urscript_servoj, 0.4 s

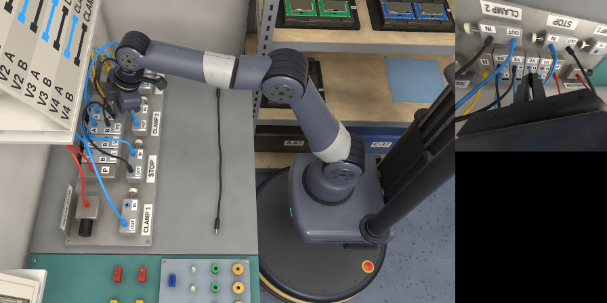R joints 10 40 44 13 78 -37, 674 -63 145, 32 16 -93, -43 90 0, 11. Torso joints 301. Base. Camera 426 545 1073, -4 -48 -88, -100 1 4
servoj([0.1805, 0.7043, 0.7759, 0.2190, 1.3667, -0.6380])
rq_move(229)
set_torso([0.301])
set_base([0.000, 0.000, 0.0000])

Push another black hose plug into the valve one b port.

servoj([0.1162, 0.7056, 0.9909, 0.3143, 0.9214, -0.5823])
rq_move(255)
